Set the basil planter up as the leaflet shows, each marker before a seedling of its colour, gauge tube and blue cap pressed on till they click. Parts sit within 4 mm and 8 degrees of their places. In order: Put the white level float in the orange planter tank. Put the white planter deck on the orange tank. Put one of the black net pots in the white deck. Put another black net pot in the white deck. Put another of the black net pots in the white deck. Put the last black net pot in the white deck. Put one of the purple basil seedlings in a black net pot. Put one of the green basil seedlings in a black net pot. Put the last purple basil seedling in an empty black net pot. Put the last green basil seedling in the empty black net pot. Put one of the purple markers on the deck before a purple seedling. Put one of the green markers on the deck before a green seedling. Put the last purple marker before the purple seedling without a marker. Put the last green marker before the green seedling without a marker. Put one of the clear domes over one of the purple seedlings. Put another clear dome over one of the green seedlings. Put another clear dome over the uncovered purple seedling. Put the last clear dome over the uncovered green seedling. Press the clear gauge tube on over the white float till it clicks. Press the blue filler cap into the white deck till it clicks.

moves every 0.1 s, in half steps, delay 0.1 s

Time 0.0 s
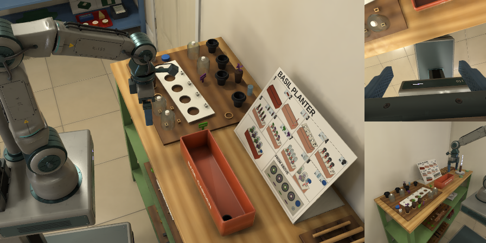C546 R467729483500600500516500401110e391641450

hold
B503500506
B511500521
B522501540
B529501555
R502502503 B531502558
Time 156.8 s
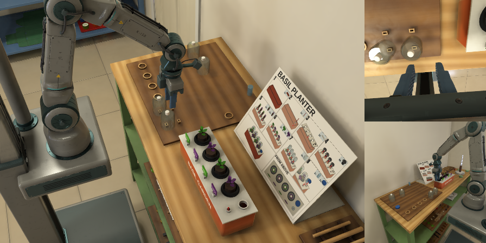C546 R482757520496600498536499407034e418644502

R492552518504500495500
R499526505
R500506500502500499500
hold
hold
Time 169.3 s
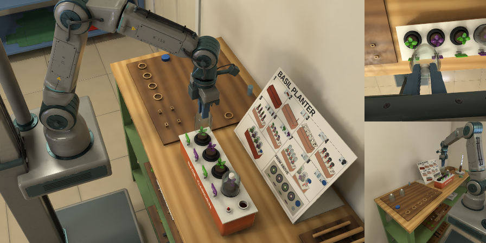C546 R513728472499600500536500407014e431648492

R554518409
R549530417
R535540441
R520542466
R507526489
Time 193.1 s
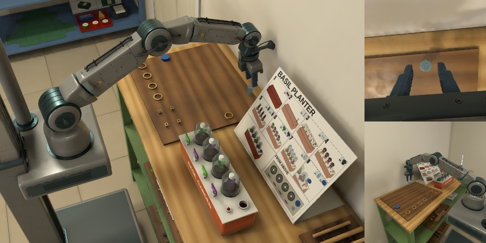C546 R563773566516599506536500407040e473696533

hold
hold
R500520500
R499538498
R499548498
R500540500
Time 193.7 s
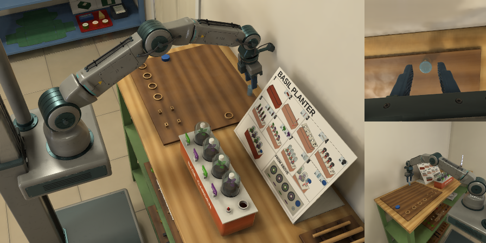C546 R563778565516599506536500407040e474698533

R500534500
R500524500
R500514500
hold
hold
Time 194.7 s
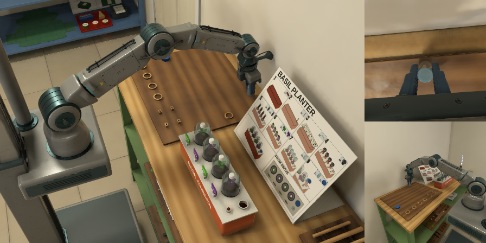C546 R563785565516599506536500407022e474701534

R495472496
R488446491
R476422474
R468410456
R467408438500500500500e455412470
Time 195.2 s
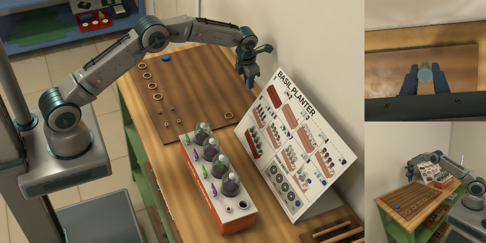C546 R558770560516598506536500407022e469688530

R467414427
R470424418
R472430410
R472438403
R473444400
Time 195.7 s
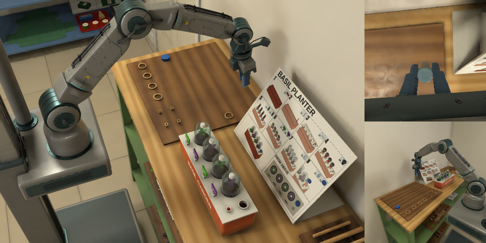C546 R550751539517598507536500407022e458669519

R474450398
R476454397
R476458394
R477462391
R479468390
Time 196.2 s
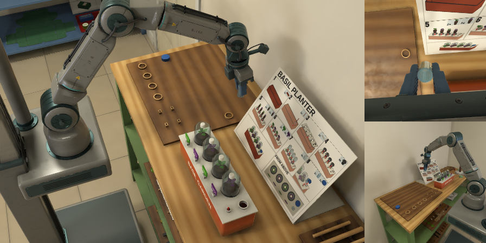C546 R543739511517598507536500407022e449658506

R479470390
R480474387
R479478386
R480484385
R481486386
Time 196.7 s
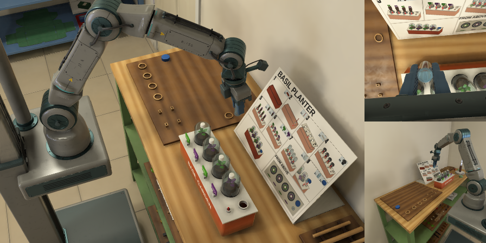C546 R537733482516598506536500407022e444655494

R483490385
R482496384
R482502384
R483508385
R484516387
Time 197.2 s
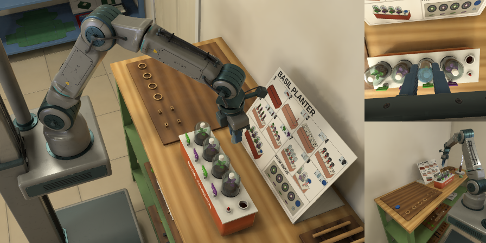C546 R533732451516598506536500407022e445656483

R484526387
R484536392e524526457
R486550398
R487568413
R490582430
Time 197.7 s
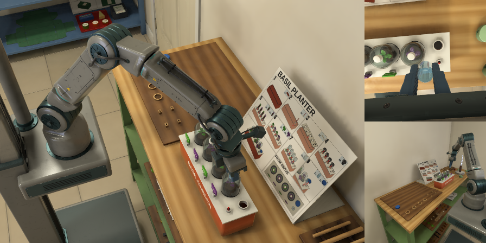C546 R528743424516598507536500407022e451663471

R495578459
R497562483
R498534497
hold
R500500500
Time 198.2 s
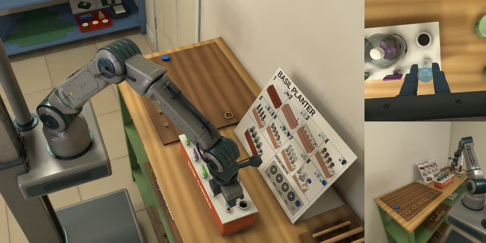C546 R528756419516598506536500407022e455667467

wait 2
R500504500
R500510500
R500512500
R501512502
R501510502
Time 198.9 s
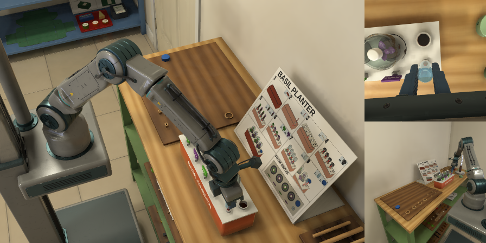C546 R528758419516598506536500407022e455668466

R500512500
R500512500
R500512500502500499500
R500512500
R500512500
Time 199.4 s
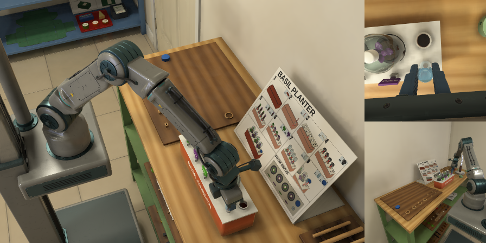C546 R528761419517598507536500407022e456669465

R498512501
R498512501
R500510500
R500500500
hold
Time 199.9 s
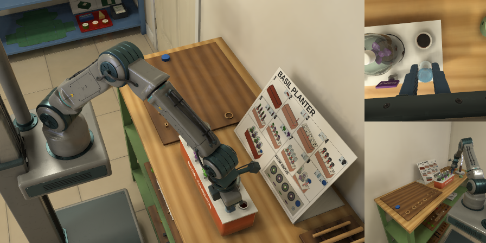C546 R528764419517598507536500407022e457669465

hold
hold
hold
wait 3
R503500501
hold
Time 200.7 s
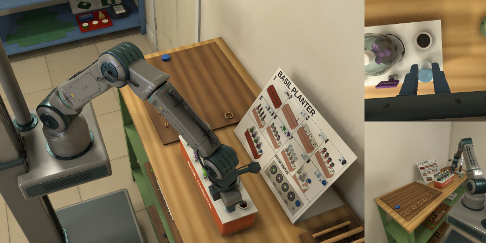C546 R528763419517598507536501407022e457669465

hold
R498502501
R497504499
R500504500
R500506500
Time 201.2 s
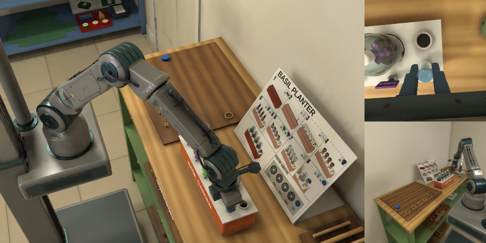C546 R528764419517598507536500407022e457669465

hold
R500502500
R500500500
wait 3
R500502500
R500506500
R500508500
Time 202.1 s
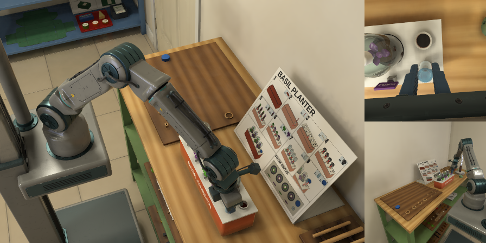C546 R528765419517598507536500407022e457670465

R500508500
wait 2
R500504500
R500500500500500500515
R500500500500500500512
hold
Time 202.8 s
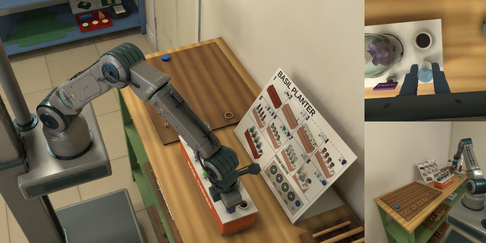C546 R528765419516598506536500407037e457670465

hold
R500494500
R501468502
R499438505
R495414524
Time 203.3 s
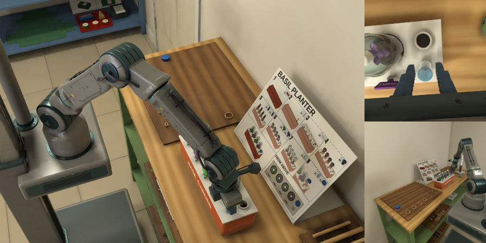C546 R528761419516598506536500407034e455668466

R487408546
R483422574
R476442594499500503500
R473458605
R472468608499500503503
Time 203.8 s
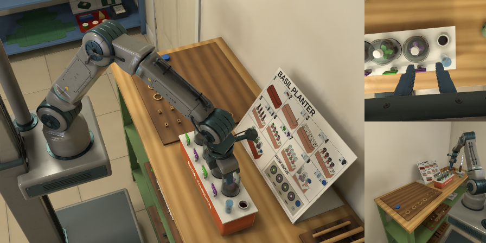C546 R524741436516599506536500407034e443655479

R471478611499500503500
R470486614500500504504
R470490614500500504500
R470494614
R470496614499500503500
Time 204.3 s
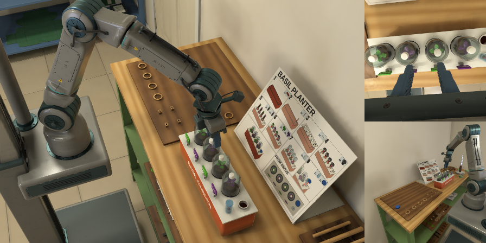C546 R516737465514599505535500406039e430648490

R470498614498500504504
R470502614
R470506614500498504500
R470506614
R470508614499500503504
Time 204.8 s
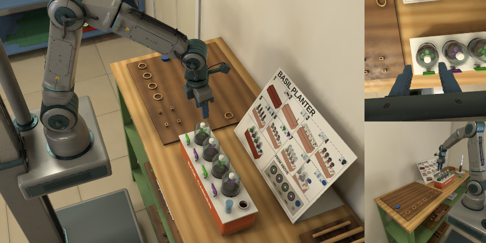C546 R509737495511599504536500407043e421645497

R469510612499500503500
R469512612500500504500
R472512613
R470516614499500503505
R470518614499500503500
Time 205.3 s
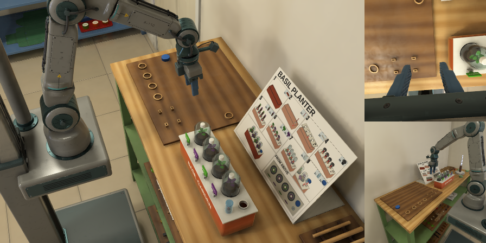C546 R501740525509600503536500407052e420645503

R469518612499500503500
R471518611499500503500
R469520612
R471522611500500504500
R471522611
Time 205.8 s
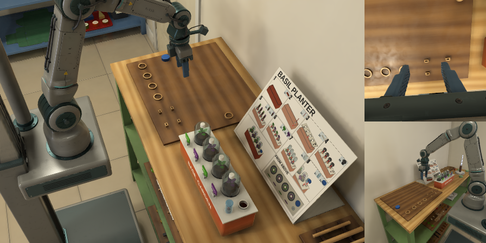C546 R494745554506600502535499406052e425648513

R471524611499500503500
R469526612499498503500
R470530609
R472532608501500502500
R472532608499500503500
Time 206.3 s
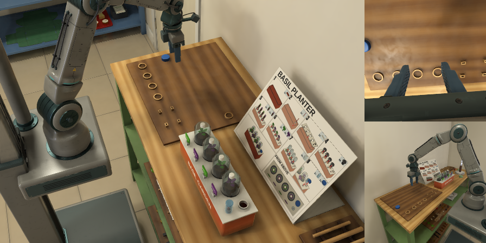C546 R486752584503600501536500407052e431655528

R472534608499500503500
R471540606499500503500
R472544604
R472550601501500502500
R475556593501500502500
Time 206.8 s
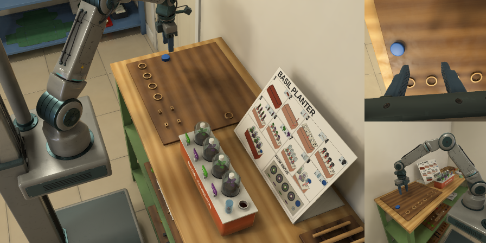C546 R479762612501600500536499407052e435669547

R481556568
R489548541
R497528515
hold
R500500500
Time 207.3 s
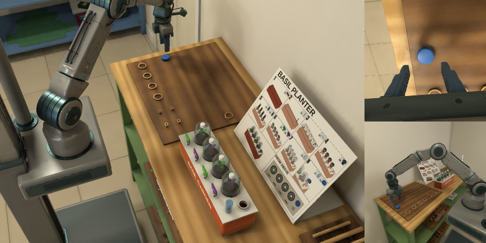C546 R476774625500600500536500407052e437677556

hold
R500504500
R502524499
R502548496
R502558496
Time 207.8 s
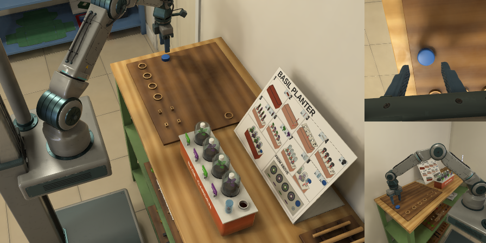C546 R476777624500600500536500407052e437679557

R502552499
R500542500
R500532500
R499518498
hold
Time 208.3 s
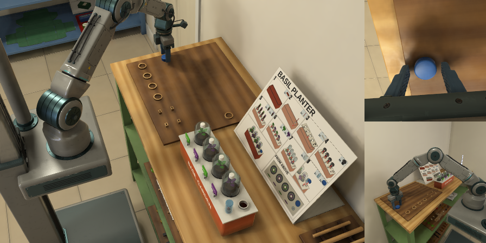C546 R476789624500600500536500407052e439684560

hold
R500498500500500500474
hold
hold
R500500500
